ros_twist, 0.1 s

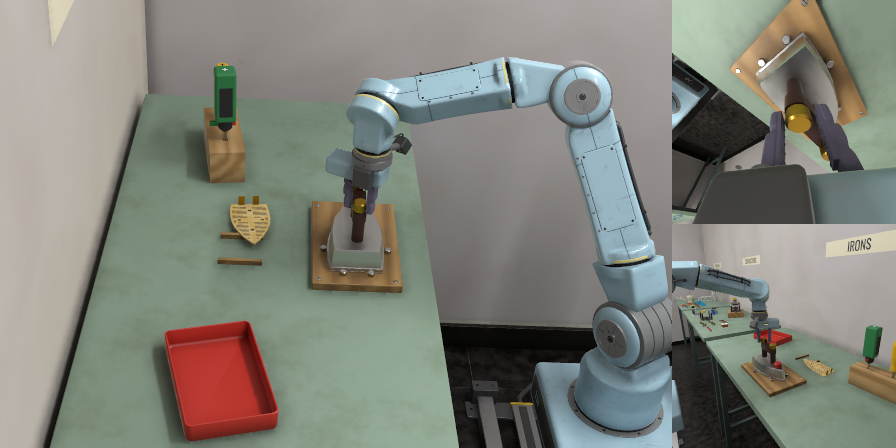R 513 -184 139, 0 -1 -100, 89 -45 0, 31. Base. Camera 666 1386 1165, -5 -83 -56, -100 2 6

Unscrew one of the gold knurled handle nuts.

twist: {linear: {x: 0.020, y: 0.020, z: 0.000}, angular: {x: 0.00, y: -0.01, z: -1.91}}
gripper: {position: 0.031}
cmd_vel: {linear: {x: 0.000, y: 0.000}, angular: {z: 0.00}}
